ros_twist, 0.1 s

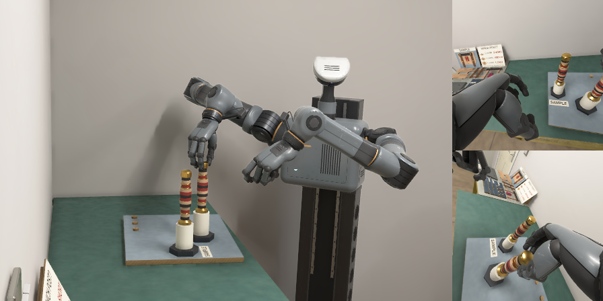R 518 -255 265, -1 -1 -100, 99 -13 -1, 36, tips 17 21 124, 26 73 125, 6 73 125, -13 41 65. L 634 -23 258, -28 -33 -90, -89 44 11, 25, tips 18 -18 108, 26 -74 109, 6 -44 75, -13 -40 66. Camera 2174 550 648, -90 -40 -18, -41 91 4

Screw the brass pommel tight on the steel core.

right_twist: {linear: {x: -0.005, y: -0.003, z: -0.002}, angular: {x: 0.03, y: -0.01, z: 1.92}}
right_gripper: {position: 0.036}
right_thumb: {thumb_x: 0.000, thumb_y: 0.000, thumb_z: 0.000}
right_index: {index_x: 0.000, index_y: 0.000, index_z: 0.000}
right_middle: {middle_x: 0.000, middle_y: 0.000, middle_z: 0.000}
right_ring: {ring_x: 0.000, ring_y: 0.000, ring_z: 0.000}
left_twist: {linear: {x: 0.000, y: 0.000, z: 0.000}, angular: {x: 0.00, y: 0.00, z: 0.00}}
left_gripper: {position: 0.025}
left_thumb: {thumb_x: 0.000, thumb_y: 0.000, thumb_z: 0.000}
left_index: {index_x: 0.000, index_y: 0.000, index_z: 0.000}
left_middle: {middle_x: 0.000, middle_y: 0.000, middle_z: 0.000}
left_ring: {ring_x: 0.000, ring_y: 0.000, ring_z: 0.000}
